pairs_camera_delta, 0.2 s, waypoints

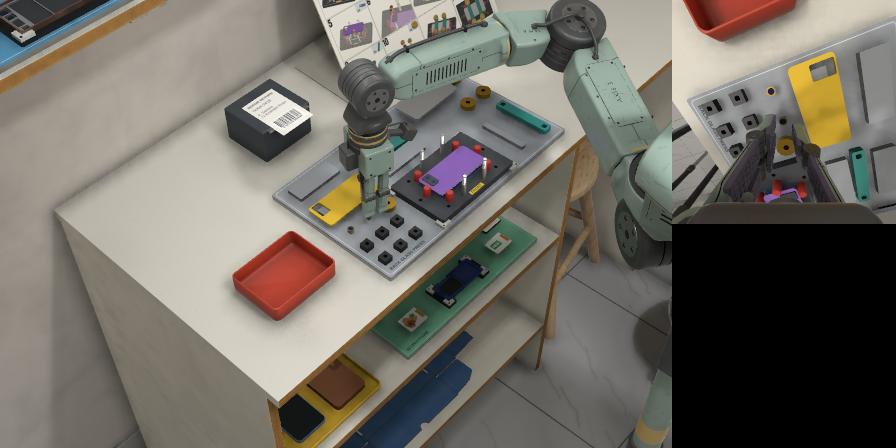R 59 -42 1643, 5 68 73, -43 -65 63, 21. Base. Camera 2080, -5 -68 -73

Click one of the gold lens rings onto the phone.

position x=+1 y=+3 z=+4 rotation rx=+0.0 ry=-0.3 rz=+0.1
